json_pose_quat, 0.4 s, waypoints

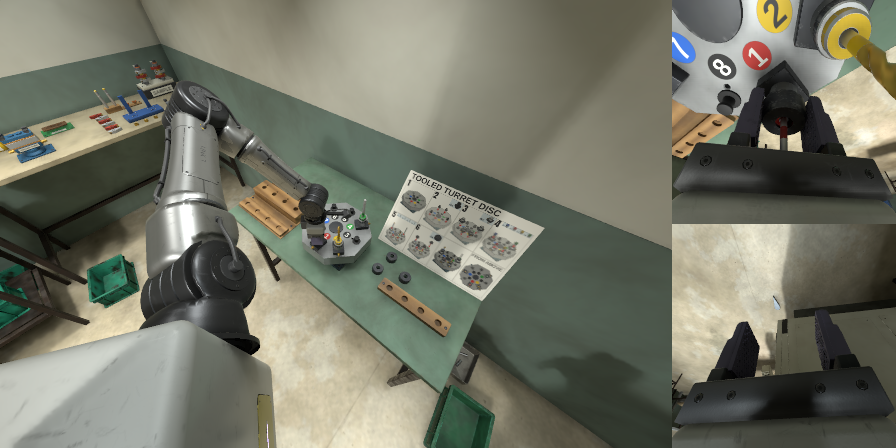R 322 -411 400, 0 0 -100, 62 -79 0, 61. L 232 526 135, 0 0 -100, -25 -97 0, 40. Base. Head 75 52. Camera 179 73 767, 16 60 -78, 97 -25 0
{"right": {"position": [0.322, -0.411, 0.400], "rotation": [0.000, -0.945, -0.326, 0.000], "gripper": 0.061}, "left": {"position": [0.232, 0.526, 0.135], "rotation": [0.001, -0.992, 0.127, 0.001], "gripper": 0.040}, "base": [0.000, 0.000, 0.000], "head": [1.315, 0.899]}

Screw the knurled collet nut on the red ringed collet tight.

{"right": {"position": [0.322, -0.411, 0.401]}, "left": {"position": [0.233, 0.524, 0.135], "rotation": [0.001, -0.862, 0.508, 0.001], "gripper": 0.031}}
